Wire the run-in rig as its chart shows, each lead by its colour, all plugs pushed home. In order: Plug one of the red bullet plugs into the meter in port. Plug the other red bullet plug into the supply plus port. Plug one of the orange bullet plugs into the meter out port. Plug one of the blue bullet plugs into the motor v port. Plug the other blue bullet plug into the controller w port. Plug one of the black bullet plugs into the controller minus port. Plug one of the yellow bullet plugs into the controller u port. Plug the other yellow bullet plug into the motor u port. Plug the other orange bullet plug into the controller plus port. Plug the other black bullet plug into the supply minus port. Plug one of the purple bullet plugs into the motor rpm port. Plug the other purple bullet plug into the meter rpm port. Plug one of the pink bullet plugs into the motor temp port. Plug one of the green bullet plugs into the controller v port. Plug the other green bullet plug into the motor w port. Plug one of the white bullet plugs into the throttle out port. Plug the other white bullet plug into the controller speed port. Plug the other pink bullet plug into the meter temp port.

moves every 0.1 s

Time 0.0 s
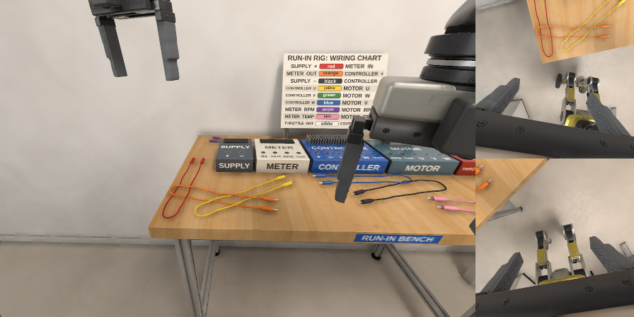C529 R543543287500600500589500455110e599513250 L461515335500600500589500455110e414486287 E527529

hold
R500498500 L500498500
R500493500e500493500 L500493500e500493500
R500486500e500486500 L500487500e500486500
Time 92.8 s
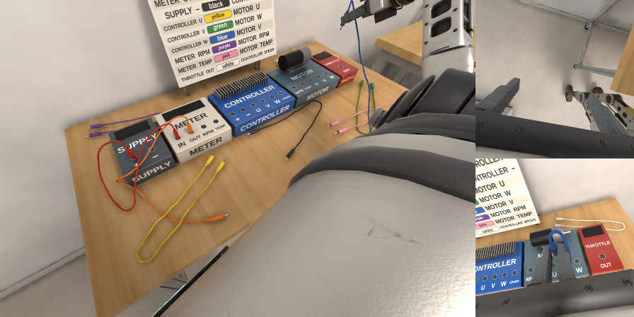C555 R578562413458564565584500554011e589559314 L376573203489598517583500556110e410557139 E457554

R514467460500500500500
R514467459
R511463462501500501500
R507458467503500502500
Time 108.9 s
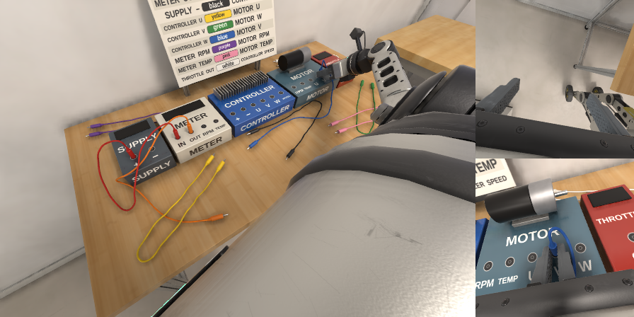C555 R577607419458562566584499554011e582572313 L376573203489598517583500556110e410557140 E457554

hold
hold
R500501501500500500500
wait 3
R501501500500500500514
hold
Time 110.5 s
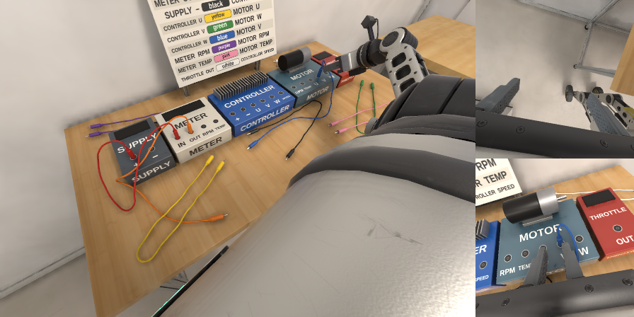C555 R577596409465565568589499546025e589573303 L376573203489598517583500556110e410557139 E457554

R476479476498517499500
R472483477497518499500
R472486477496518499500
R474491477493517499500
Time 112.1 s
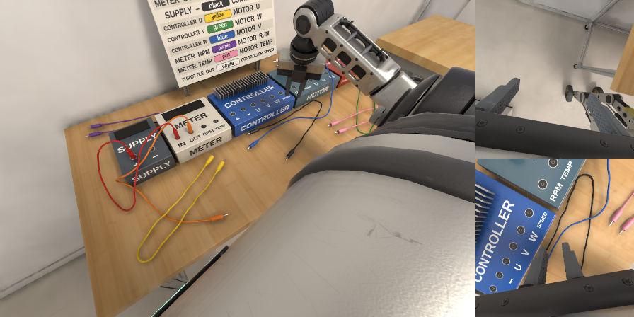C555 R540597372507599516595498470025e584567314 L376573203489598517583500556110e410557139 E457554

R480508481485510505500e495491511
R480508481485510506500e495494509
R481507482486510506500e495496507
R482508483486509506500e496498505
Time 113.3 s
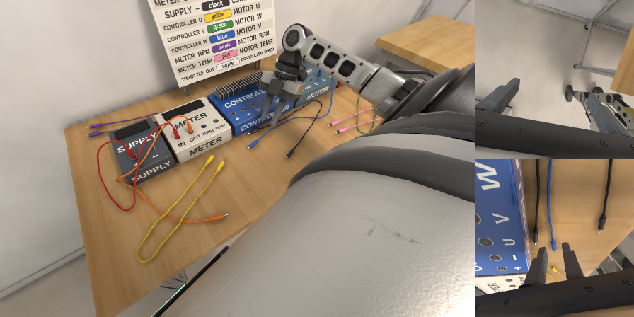C555 R522609355474590464578498438025e581564319 L376573203489598517583500556110e410557139 E457554

R491510492490507509500
R491510493491507509500
R492509494491506508500
R493507495493505506500
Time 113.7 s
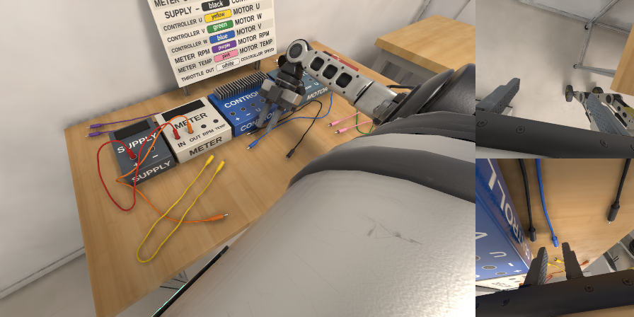C555 R518613352458578454572498430025e580570316 L376573203489598517583500556110e410557139 E457554

R495504497496503504500
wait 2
R500500500500500500500
hold
R499501498
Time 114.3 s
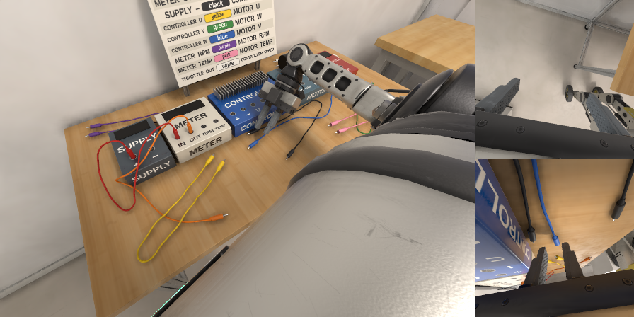C555 R517614351455576453570498429025e579571315 L376573203489598517583500556110e410557139 E457554

R495505492501501501500
R491508487
R488509485501500501500
R488510487
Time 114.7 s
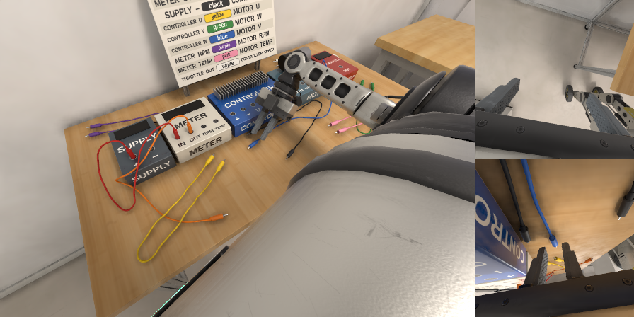C555 R514616347454576455570499428025e580573312 L376573203489598517583500556110e410557139 E457554

R491512492
R496512496
R499510499
R500506499
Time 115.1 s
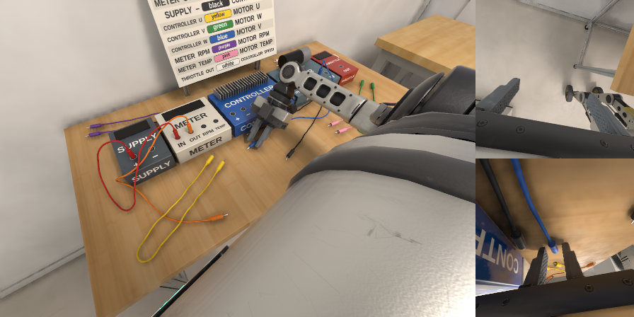C555 R511622344454576455570500429025e579576311 L376573203489598517583500556110e410557139 E457554

R500502500
hold
R500500500500501500475
hold
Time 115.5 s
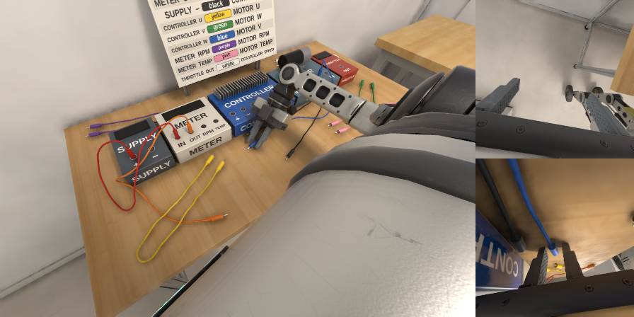C555 R511622344454576455570500428025e579576311 L376573203489598517583500556110e410557139 E457554

R500500500500500500500
hold
hold
hold
R500490500501499499500
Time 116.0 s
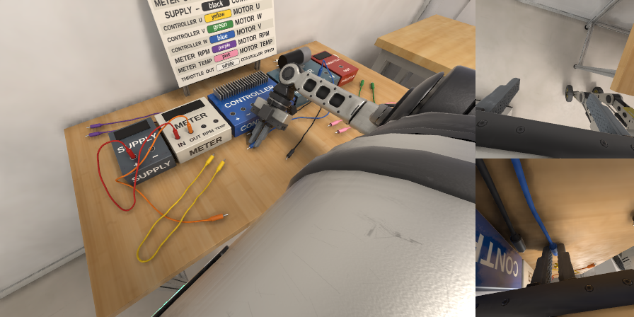C555 R511622344454576455570500428011e579576311 L376573203489598517583500556110e410557139 E457554

R501478501502498498500
R503467503505495496500
R506464505507493493500
R508471508510491491500
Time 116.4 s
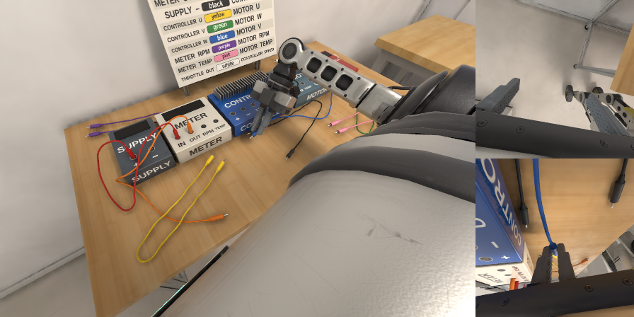C555 R513608346464584459575500434011e581570315 L376573203489598517583500556110e410557139 E457554

R510481510512489490500
R510487512512488491500e500480513
R510488513513489491500e502475513
R511489513513489491500e504476510
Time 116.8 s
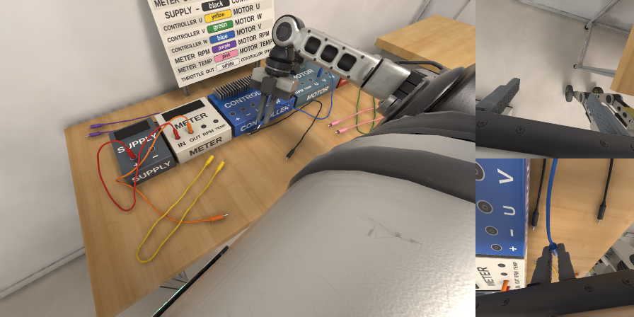C555 R517602351482594471585500447011e582561320 L376573203489598516583500556110e410557139 E457554

R510488512514489492500e503482507
R510488513514489493500
R510489514514489494500
R510489514515489494500
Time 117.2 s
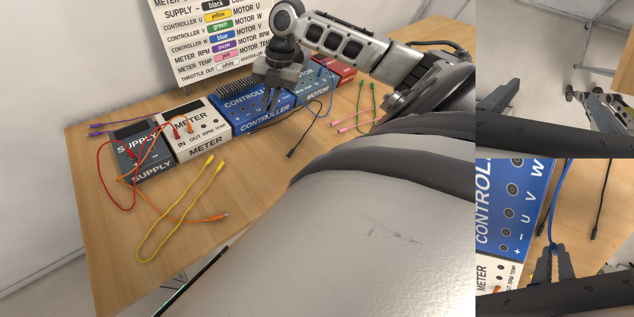C555 R522597357495599490593500462011e583553322 L376573203489598516583500556110e410557139 E457554

R510489515515488494500
R509489515515488495500
R509490515515489496500
R510491516516489497500e512479494
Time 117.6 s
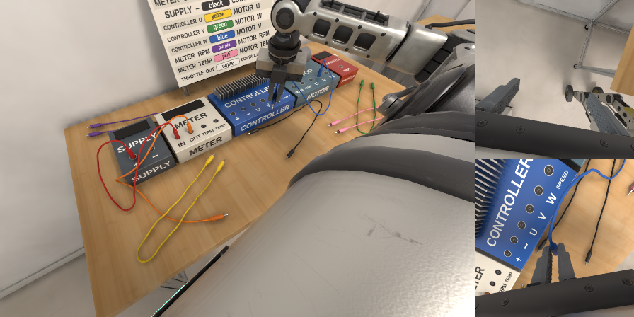C555 R525593362502600509597500477011e587546322 L376573203489598517583500556110e410557139 E457554

R509491516516489497500e511490492
R508491516516489498500e509509489
R508491517516489499500
R510491517516489499500
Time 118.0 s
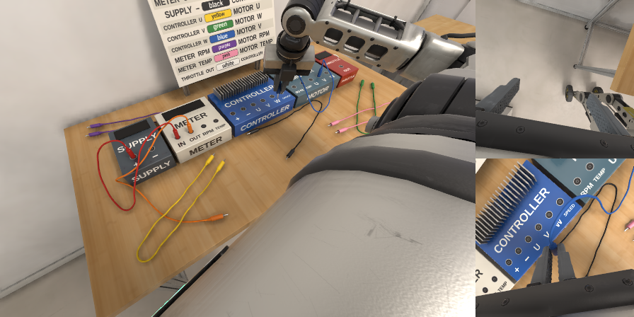C555 R529589369501594533600501494011e591548317 L376573203489598517583500556110e410557139 E457554

R510491517516489499500
R509491516516489500500
R507491517516489501500
R504491519517489501500
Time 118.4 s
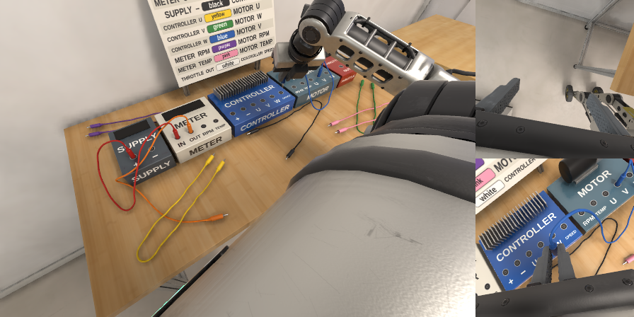C555 R533585378493582556599500513011e594559308 L376573203489598517583500556110e410557140 E457554

R499493521516490502500
R491501523515490503500
R487511523513490503500
R490527515510493503500e499511489
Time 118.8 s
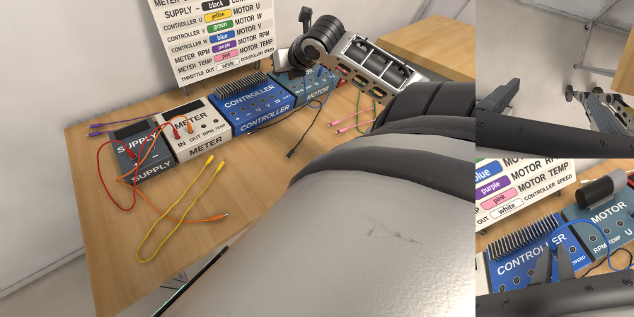C555 R529587387481569570596499527011e594565304 L376573203489598517583500556110e410557139 E457554

R495537506506496502500
R498535500504497502500
R499526499
R500514499
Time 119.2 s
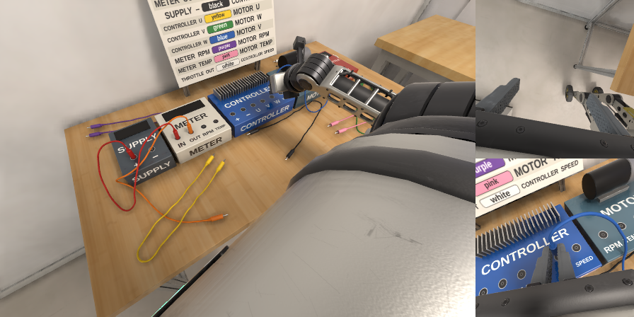C555 R529601388477565573595500530011e593571298 L376573203489598517583500556110e410557139 E457554

hold
R500501500500500500500
hold
hold
hold
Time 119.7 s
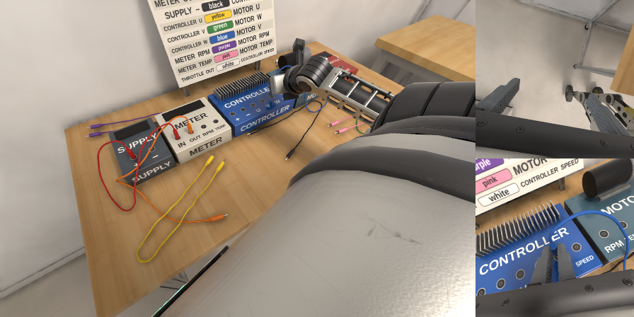C555 R529601388477565573595500530011e593571298 L376573203489598517583500556110e410557139 E457554

R500502500
R500504501
R500505501
R500505500
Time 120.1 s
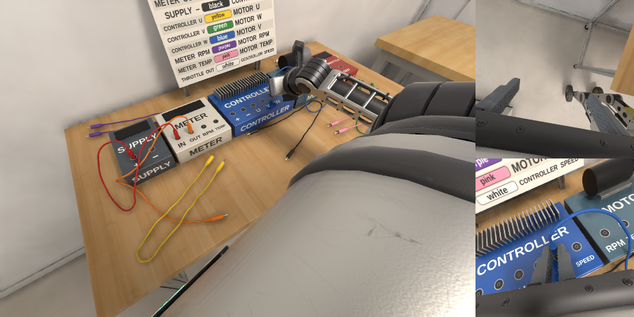C555 R529603388477565573595500530011e593572298 L376573203489598517583500556110e410557139 E457554

R500506500
R500506500
R500506500
R500506500
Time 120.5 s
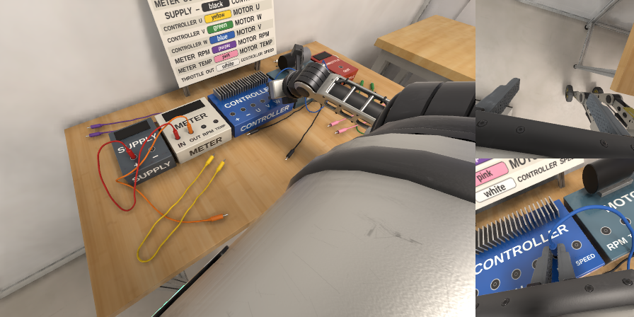C555 R529605388477564573595500530011e593573297 L376573203489598517583500556110e410557140 E457554

R500507500
R500508500
R500508500
R500510500
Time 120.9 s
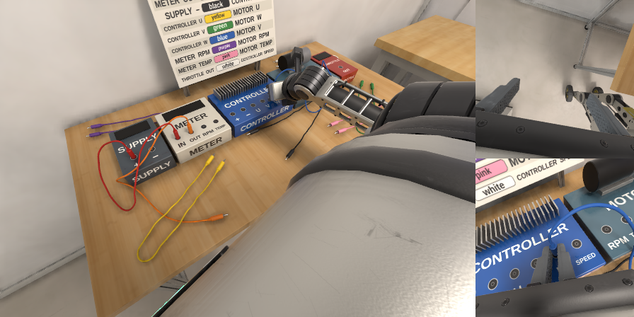C555 R529606388477564574595500530011e592574297 L376573203489598517583500556110e410557140 E457554

R500512500
R500513500
R500512500
R500515500
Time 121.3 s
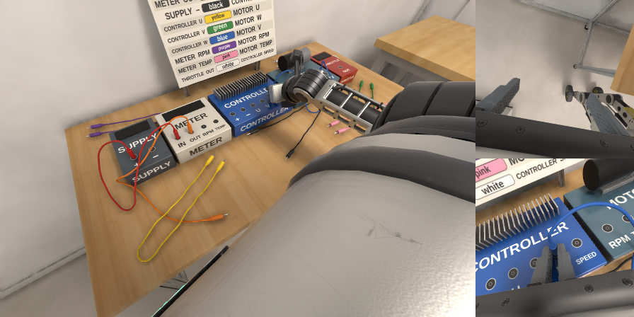C555 R529607389477562575595499530011e592575296 L376573203489598517583500556110e410557140 E457554

R500517501
R500519500
R500502502499500500500
hold
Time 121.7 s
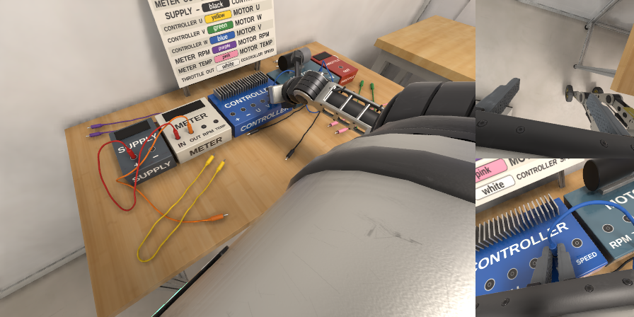C555 R529607388476562575595500530011e592575295 L376573203489598517583500556110e410557139 E457554

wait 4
R500501501
hold
hold
hold
R500500500
hold
hold
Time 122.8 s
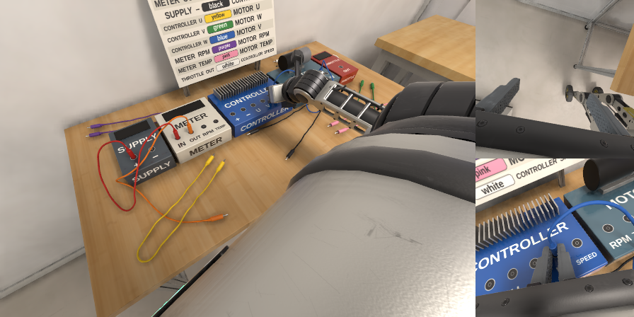C555 R529607388476562575595500530011e592575295 L376573203489598517583500556110e410557139 E457554

hold
R500500500500500500514
hold
hold
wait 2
